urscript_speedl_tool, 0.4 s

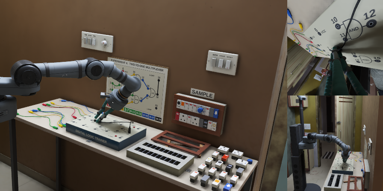R -199 612 1578, -59 77 25, 71 64 -29, 15. Base. Camera 682, 2 28 96, 100 -7 0

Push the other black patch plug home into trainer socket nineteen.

speedl(in_tool([0.000, -0.016, -0.019, -0.02, -0.01, 0.01]), a=5)
rq_move(255)
set_base([0.000, 0.000, 0.000])
